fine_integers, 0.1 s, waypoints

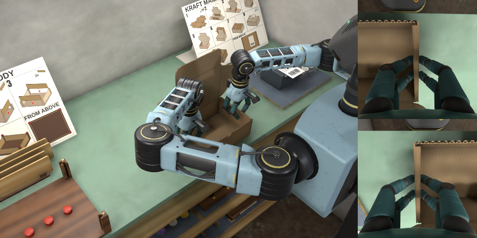R 474 -91 861, 0 0 -100, -1 100 0, 2, tips 19 -9 130, 19 10 131, -19 10 131, -19 -9 131. L 472 137 864, -1 0 -100, -1 100 0, 2, tips 19 7 131, 19 -12 131, -19 -11 131, -19 7 130. Base. Camera -210 720 1808, 57 -45 -69, -62 -78 0
47388,-9120,86108,190,-31405,-14,249,1889,-877,12972,1857,993,13075,-1857,1012,13110,-1857,-856,13104,47229,13673,86400,115,-31349,-39,249,1866,713,13076,1857,-1156,13083,-1857,-1112,13076,-1857,746,13018,0,0,0

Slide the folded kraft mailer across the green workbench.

47274,-8943,86194,144,-31438,-2,0,1883,1745,11214,1857,-3058,9807,-1857,-3034,9750,-1857,3047,9903,47158,13745,86419,112,-31389,-30,0,1866,-1894,11554,1857,2973,9970,-1857,2970,9923,-1857,-3246,9228,4945,-4349,-43
